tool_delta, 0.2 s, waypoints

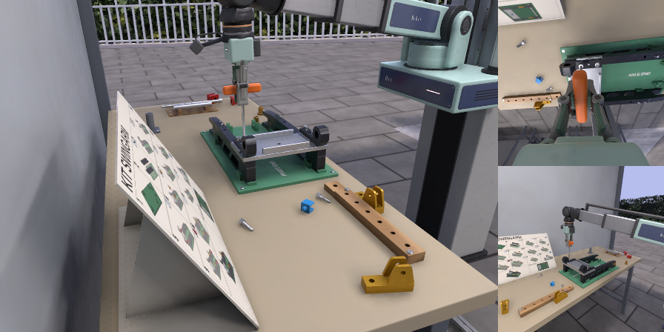R -24 221 849, 2 100 0, -26 0 97, 16. Base. Camera 1237, -1 43 91, 100 3 0

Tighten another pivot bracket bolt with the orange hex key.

R499497500498500387484 B500500500
